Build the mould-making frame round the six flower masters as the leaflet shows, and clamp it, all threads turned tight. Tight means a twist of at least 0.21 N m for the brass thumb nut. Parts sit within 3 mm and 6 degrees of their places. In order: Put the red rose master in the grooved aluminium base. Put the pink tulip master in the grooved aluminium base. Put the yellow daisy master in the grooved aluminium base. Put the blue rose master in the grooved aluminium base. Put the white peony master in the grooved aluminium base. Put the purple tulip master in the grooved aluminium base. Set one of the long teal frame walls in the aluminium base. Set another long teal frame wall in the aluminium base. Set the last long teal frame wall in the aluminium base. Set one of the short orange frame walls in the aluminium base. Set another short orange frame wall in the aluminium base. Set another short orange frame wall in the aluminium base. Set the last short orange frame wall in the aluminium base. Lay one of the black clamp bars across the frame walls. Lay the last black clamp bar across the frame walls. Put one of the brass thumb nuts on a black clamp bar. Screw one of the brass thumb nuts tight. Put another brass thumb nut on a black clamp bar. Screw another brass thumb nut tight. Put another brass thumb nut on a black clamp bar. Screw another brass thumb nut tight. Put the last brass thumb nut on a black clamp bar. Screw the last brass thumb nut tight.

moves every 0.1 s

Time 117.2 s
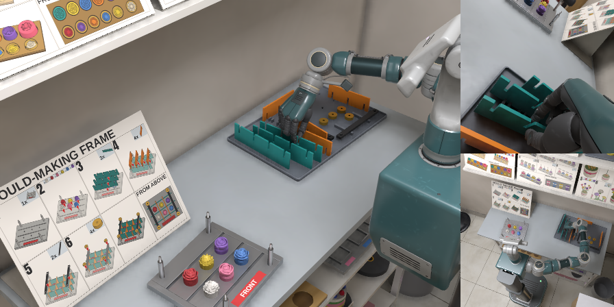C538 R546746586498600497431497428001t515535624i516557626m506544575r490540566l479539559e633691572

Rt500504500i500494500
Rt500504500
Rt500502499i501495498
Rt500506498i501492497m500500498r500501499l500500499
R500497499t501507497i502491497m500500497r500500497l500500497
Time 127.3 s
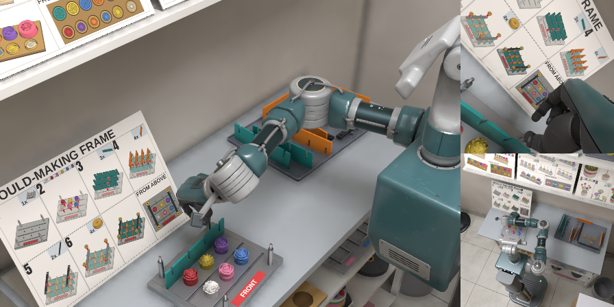C538 R482727487506598521417493555006t515531624i516562625m506543574r490540566l479539559e544681530

R527498545496477499500
R531499552496475499500
R534500555496476499500e568497564
R534500555496477498500e575496556
R533500555496478498500
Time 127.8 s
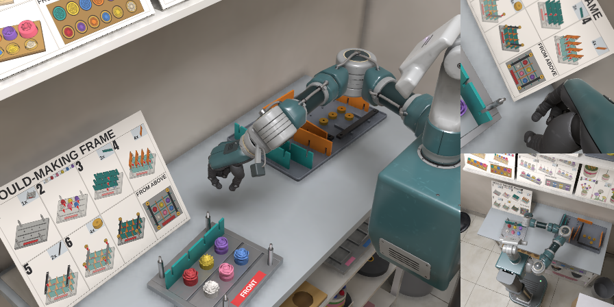C538 R498726514500599515401497516006t515531624i516562625m506543574r490540566l479539559e575681561

R533502555496478499500
R532502556496478499500
R532501555496478499500
R532500556496478499500
R532501556497478499500
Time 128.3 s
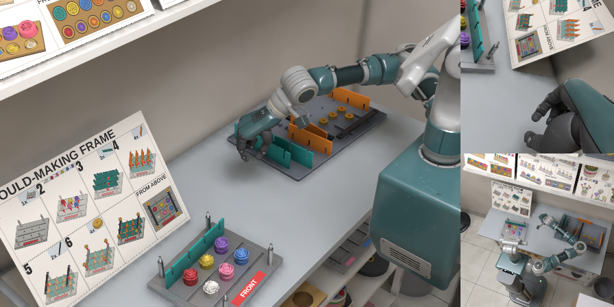C538 R515727543496600507403498477006t515531624i516562625m506543574r490540566l479539559e613683574

R532501556497478499500
R531501554496476499500
R531502553496474498500e521506498
R528503548496474499500e508504499
R523504540496477499500
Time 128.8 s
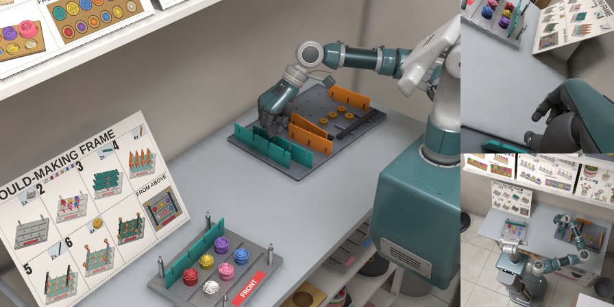C538 R530728570496600499420496439006t515531624i516562625m506543574r490540566l479539559e629686573

R520509533497483499500
R518516529499491499500
R515523523
R508524511
R502518502
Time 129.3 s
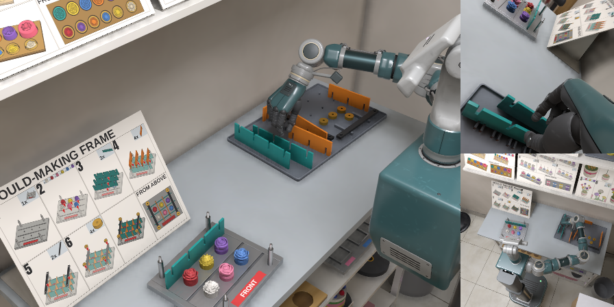C538 R537738582497600496428495431006t515531624i516562625m506543574r490540566l479539559e628690573

R499508498
hold
hold
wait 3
R500499497
hold
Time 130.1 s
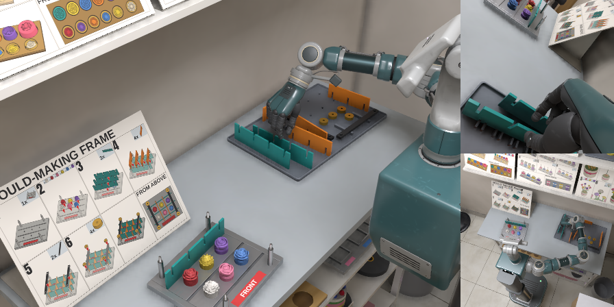C538 R537739582497600497428495431006t515531624i516562625m506543574r490540566l479539559e628691573

hold
R500500499
hold
R500501499
R500507499
R499514499
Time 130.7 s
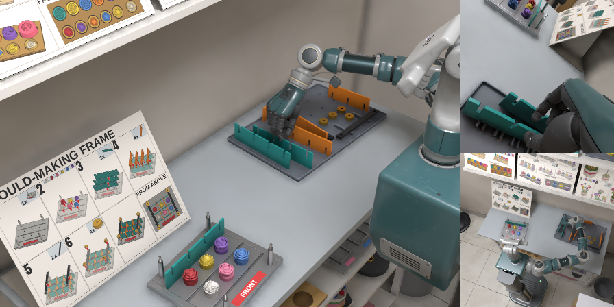C538 R537741582497600497428495431006t515531624i516562625m506543574r490540566l479539559e628692573

R499518499
R500516499e498503500
R501509499
hold
hold
Rt500503500i500497500
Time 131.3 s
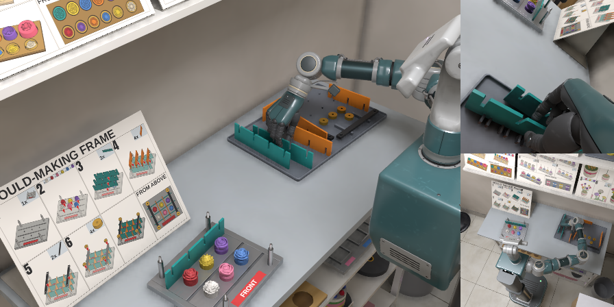C538 R537746582497600497428496431006t515531624i516562625m506543574r490540566l479539559e628693573

Rt500506500i500495500
hold
Rt500505500i501495500
Rt500505500i501495500
Rt500505500i501495500
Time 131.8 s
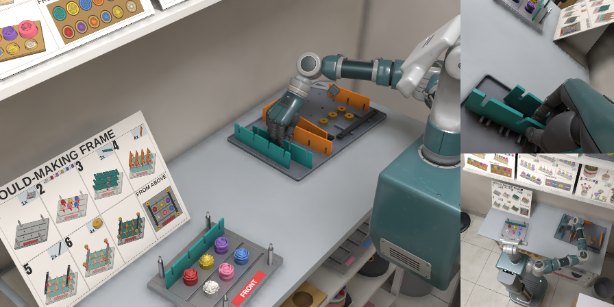C538 R537746582497600497428496431000t515538625i516556626m506543574r490540566l479539559e628693573

Rt500502499i500498499
Rt501506497i501494497m500500499r500500499l500500499
Rt501507497i501492497m500500497r500500497l500500497
hold
R500498498t500507498m500500497r500500497l501500497
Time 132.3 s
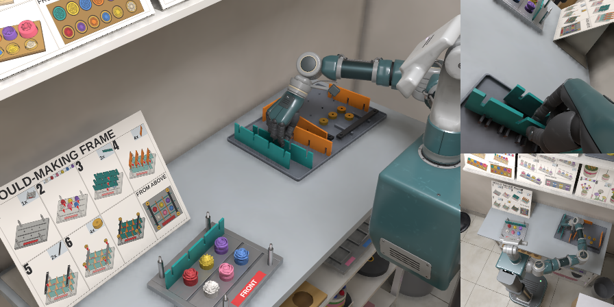C538 R537746582497600497428496431000t515539624i516555626m506543571r490540563l479539557e628693573

R500495499m500500497r500500497
R500490499m500500497l500501498
R500486499m500500497r500500497l500500498
R500485498
R500490498m500500497r500501498l500501498
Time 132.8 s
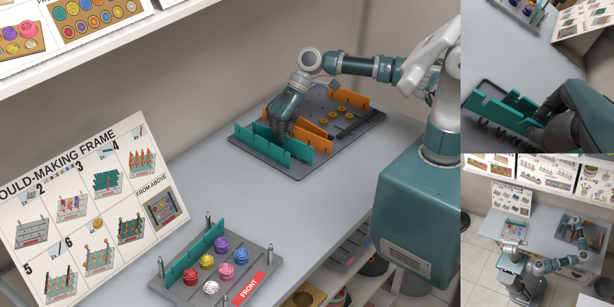C538 R537742582497600497428496431000t515539624i516554626m506544567r490540559l479540554e628692573

hold
hold
R500489499m500501499r500501499
R500479499
R500473498
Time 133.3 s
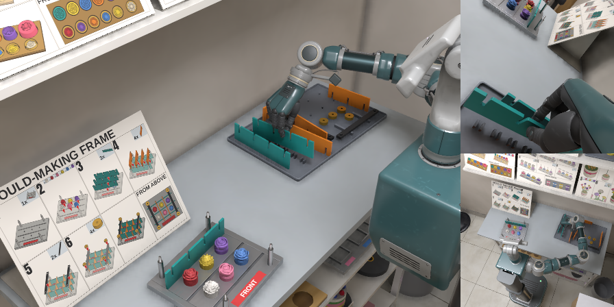C538 R536737582497600497428495431000t515539624i516554626m506545565r490541558l478541552e628690573

R500473498
R499472497
R497472493
R492475480e496491501
R487480467500502500500e497490501
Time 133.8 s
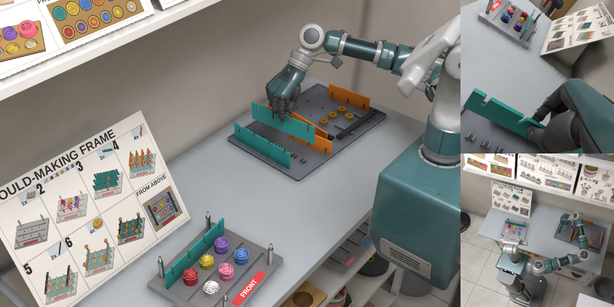C538 R535724579497600497428495431000t515539624i516554626m506545565r490541558l478541552e627686573

R485487461501511500500
R485494460502521500500
R482498453502526501500
R478499443501527502500
R475500437501525501500
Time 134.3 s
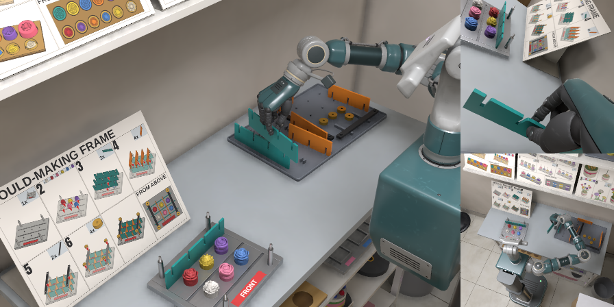C538 R526720556496600500409497459000t515539624i516554626m506545565r490541558l478541552e629682573

R474500437501524501500e471489502
R474501437501524501500
R475501438501524501500
R475501438501524501500
R475500438501524501500
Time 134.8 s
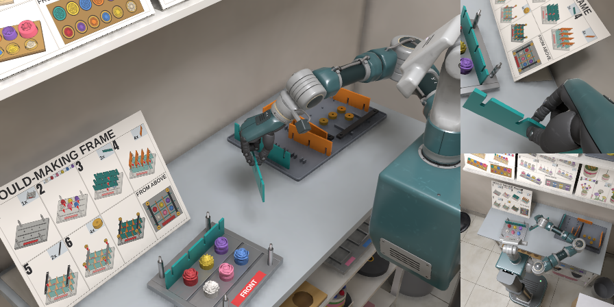C538 R513721525497600504400497499000t515539624i516554626m506545565r490541558l478541552e605678573

R475500438501524501500
R475500438502524501500e417491464
R475501438502524501500e418491453
R475501438502524501500e423493444
R478502444501527501500t502507498r499501499e433495439
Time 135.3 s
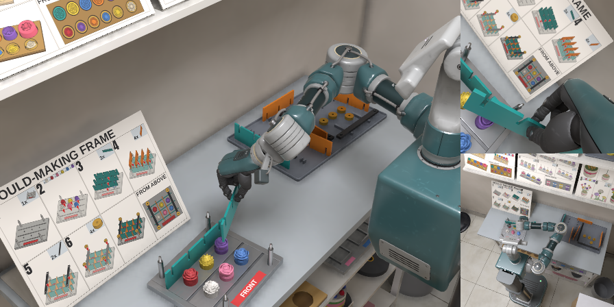C538 R500722494498600508409495540000t515539624i516554626m506545565r490541558l478541552e563674553

R481503450501529501500e445485437
R483507456501521501500e459490444
R485511461501511501500e470499452
R489519471501504500500e481515469
R493523481e489521482
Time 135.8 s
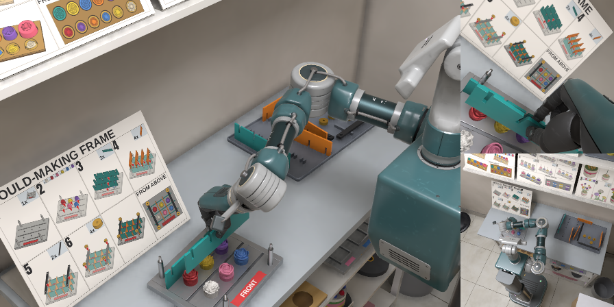C538 R491727473500600510425494566000t516539624i516554626m506545565r490542557l478541552e543673527

R497526491
R500524497
R501521500
R502519500e501525501
R501512499e502522503
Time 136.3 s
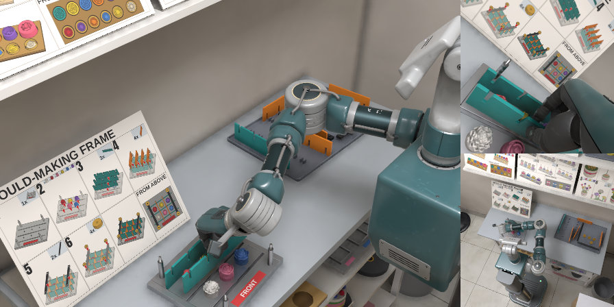C538 R490739471500599510425494566000t516539624i516554626m506545565r490542557l478541552e542683524

hold
R501499500500500501500
hold
hold
hold
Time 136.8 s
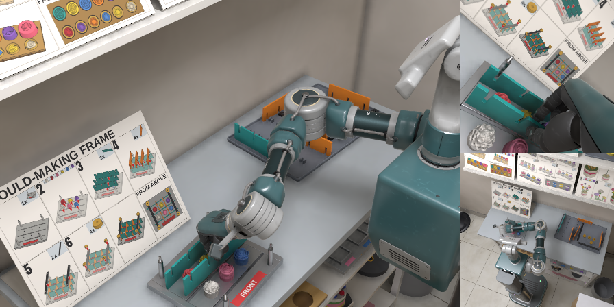C538 R490740471500600510425493566000t516539624i516554626m506545565r490542557l478541552e542686525

hold
R501500500
hold
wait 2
R501502499501497500500t500507498e501505501
R501503498501494499500e502507503
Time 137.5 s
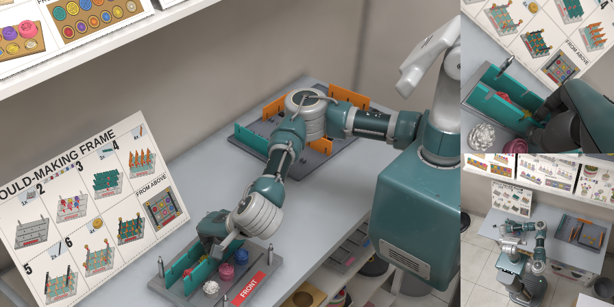C538 R490741471500599510423493564000t516539624i516554626m506545565r490542557l478541552e542686525

R502503498501494499500
hold
hold
hold
R500501499500501501500e501506501
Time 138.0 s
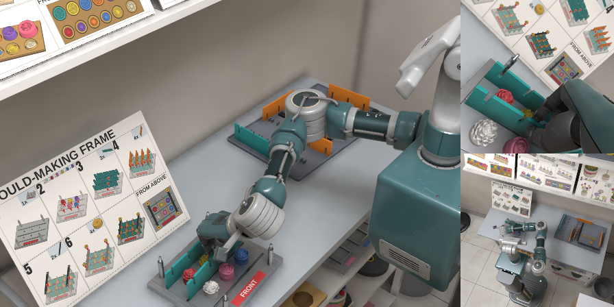C538 R490742470500599511421493561000t515539624i516554626m506545565r490542557l478541552e543688526

R499502499500502501500e501512499
R500504499500502501500e501515498
R500504499e502512501
hold
R500502499
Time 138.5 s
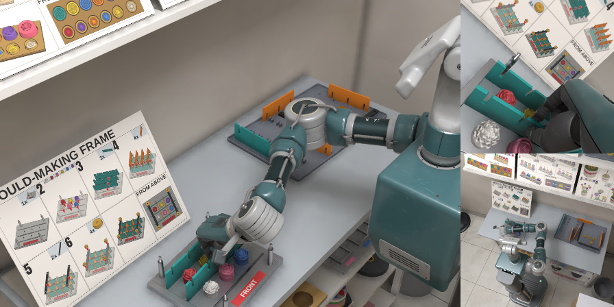C538 R490743470499599511422493562000t515539624i516554626m506545565r490542557l478541552e543693525

R500501498499500501500
R500502497
R501502499498500501500
R501503500498500501500
R501502500498500501500
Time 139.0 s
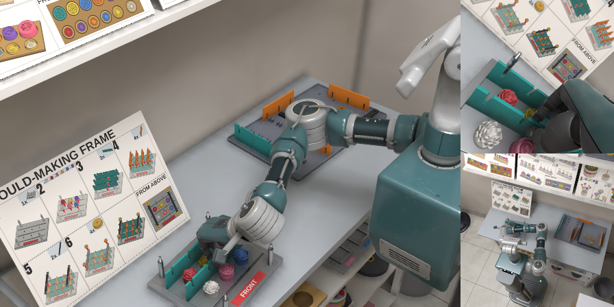C538 R490745470498600508422493563000t515539624i516554626m506545565r490542557l478541552e544694526

hold
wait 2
Rt501504499i501496499
Rt500499500i500499500
Ri500501500
Rt500498500i500501500
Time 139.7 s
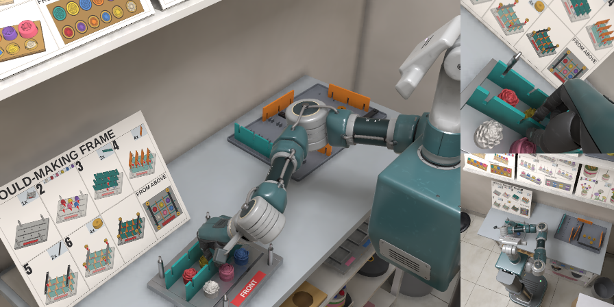C538 R490745470497600508422493563000t514537625i516556626m506545565r490542557l478541552e544695526

Rt500498500i499502500
Rt500497500i499503500
Rt500496500i499505500m500500502r500498502l500499502
Rr500499504l501498503
Rt501498500m500498505l501498503
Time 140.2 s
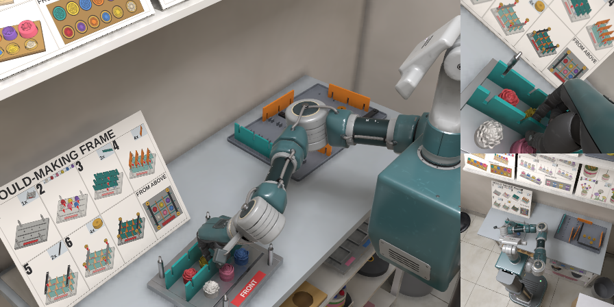C538 R490745470497600508422493563004t514533624i515560626m506545567r490541560l479539555e544695526

Rm500499504r500500502l501498503
Rr500500502
Rm500500502r500500502l500500502
Rm500500502r500500502
Rm500500502r500500502l500500501
Rm500500502r500500502l500500501
Rm500500502r500500502
Rm500500502l501501501
R501494499
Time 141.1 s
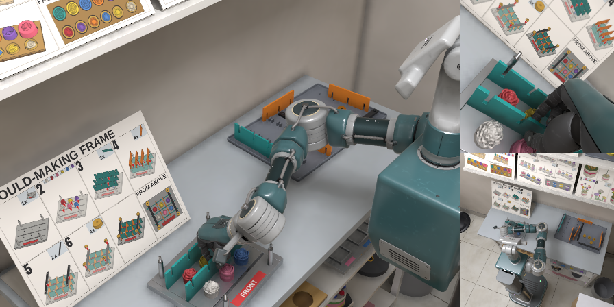C538 R490745470497600508422493563005t515533624i515561626m507543574r490541565l478539559e544695526

R501484499
R501475501t500498500i500502499
R502470506e501481507
R505472516e506472517
R509479529500499500500e514474528
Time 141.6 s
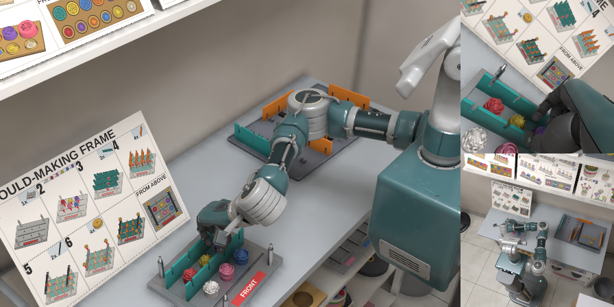C538 R490733473497600508422493563007t515531624i515563625m507543574r490541566l479539559e545687529

R511487539500492500500e526483542
R512493544499481500500
R514497548499474499500
R517499554499474499500e563507558
R518500559499477500500e571508553
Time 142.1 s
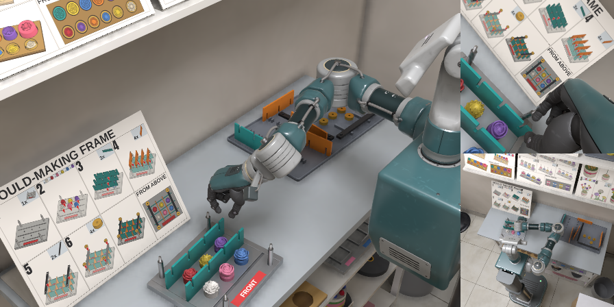C538 R497730496496600506407494536007t515531624i515563625m507543574r490541566l479539559e566683555

R518501561499478500500e576504546
R517501561499478499500e573498535
R516500561499479499500
R516500561499479500500
R517500561499478500500
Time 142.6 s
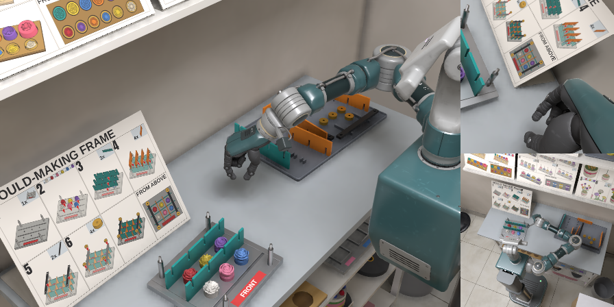C538 R506730528495600502400495498007t515531624i515563625m507543574r490541566l479539559e602683572

R517501561499478500500
R516501561500478500500
R516501561500478499500
R516501561499477499500
R516502555499475499500
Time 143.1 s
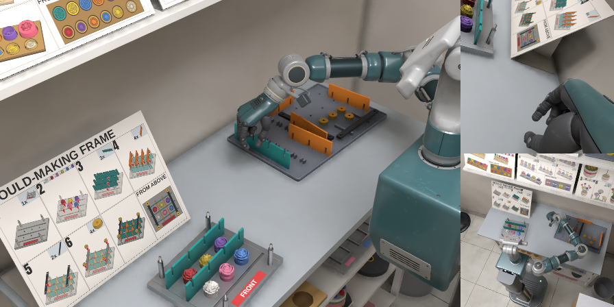C538 R514730560495600498408495461007t515531624i515563625m507543574r490541566l479539559e619686574

R513503547499472499500e486506499
R511506539500477500500
R510511537500487500500
R510516530
R506517519
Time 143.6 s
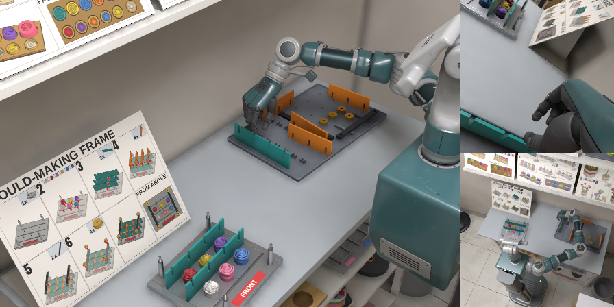C538 R520735582496600495424494435007t515531624i515563625m507543574r490541566l479539559e614689573

R503515507
hold
hold
hold
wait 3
R499499498
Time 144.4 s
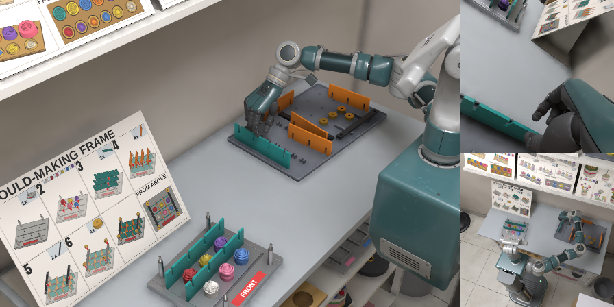C538 R521739584497600496424495435007t515531624i515563625m507543574r490541566l479539559e613691573

hold
hold
hold
R500508498
R500516498501501501500
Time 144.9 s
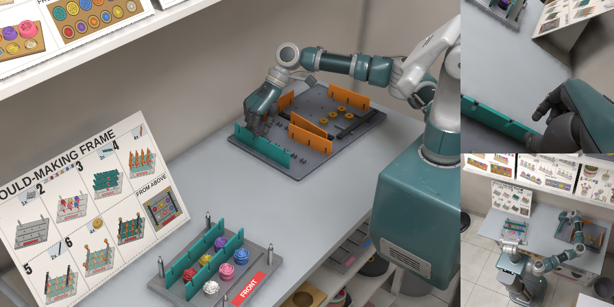C538 R521741584496600496424495435007t515531624i515563625m507543574r490541566l479539559e613692573

R501519498
R501515498
R500508498
R500502498
hold
Rt500503500i500499501
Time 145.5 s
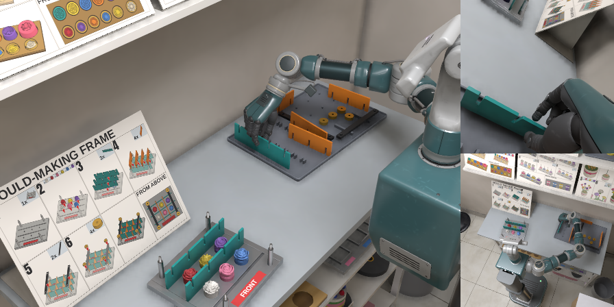C538 R521746584496600497424495436007t515531624i515563625m507543574r490541566l479539559e614695573

Rt500506500i500497501
Ri500496500
Rt500505500i501493500
Rt500505500i501494500
Rt500505500i501494500
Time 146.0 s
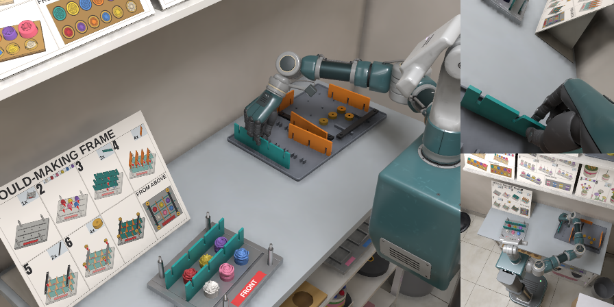C538 R521746584496600497424495436000t515538625i516557626m507543574r490541566l479539559e614695573

Rt500505500i501494499
Rt500503498i501494498
Rt500507497i501491497m500500497r500500497l500500498
R500496499t501508497i501492497
R500491499t501510497i501492497m500500497r500500497l501500497
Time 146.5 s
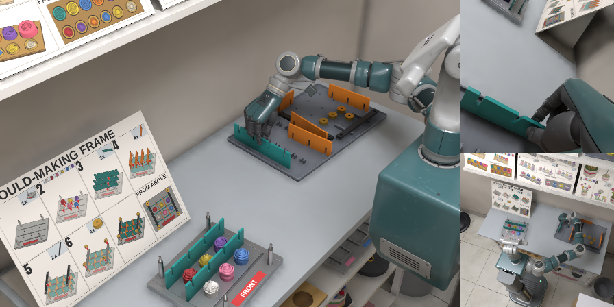C538 R521746584496600497424495436000t515538624i516554626m507543572r490541563l479539558e614694573

R500486498m500500497r500500497e500492501
R500485498t501509497m500500497l501500498
R500488499m500500497r500500497l500500498
hold
Ri502491497m500500497r500501498l500501498
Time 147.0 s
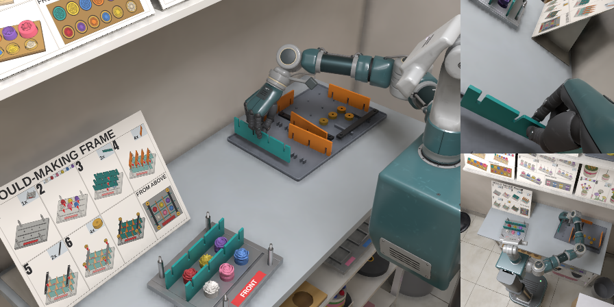C538 R521741584496600497424494436000t515539624i516555626m507544568r490540560l479539554e614692573

hold
R500498498
R500490498t501508498i501491497m500501499r500501499l500501499
R500481498
R500475499
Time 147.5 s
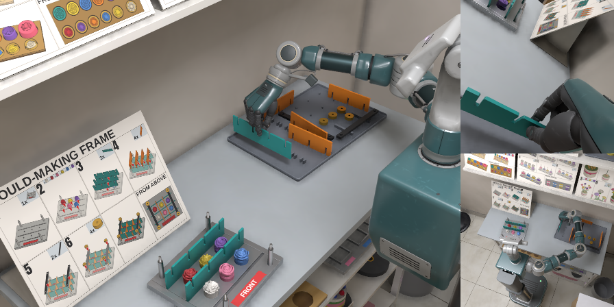C538 R521737584495600497424494436000t515539625i517554626m507544565r490542558l478541552e614690573

R501474498
R500473499
R500473498
R499472493e498486501
R498473485
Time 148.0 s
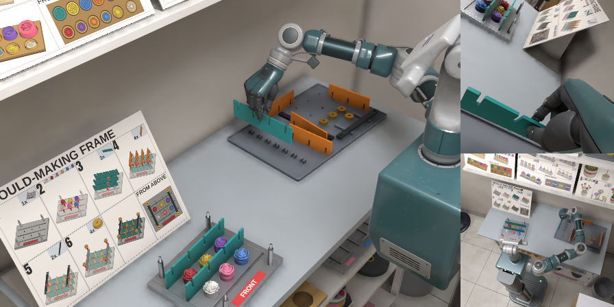C538 R521724583496600497424494436000t515539625i517555626m507545565r490542558l478541552e614685574

R496477473500498500500
R495484463500495500500
R494491460499485500500
R494495460499475500500
R492498453499471501500
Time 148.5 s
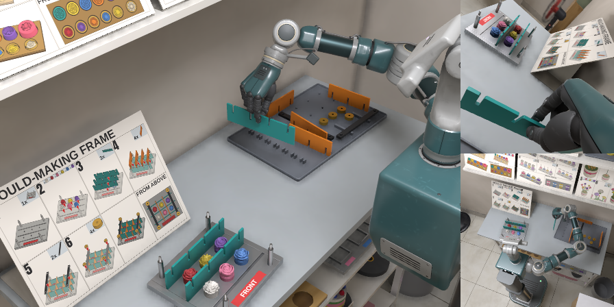C538 R518717567496600495438494422000t515539625i516555626m507545565r490542558l478541552e610683573

R491498443499472501500e472500496
R491498437499473500500
R491498436499474500500
R490500436499474501500
R490499436499474501500e461503487
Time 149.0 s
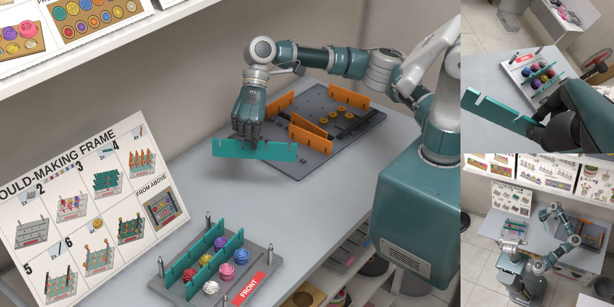C538 R513716536498600493482492402000t515539625i516555626m507545565r490542558l478541552e594684570

R490499436499475501500e458500484
R491498436499475500500e458498481
R491499437499475500500
R490499437499474501500
R490500436498474501500
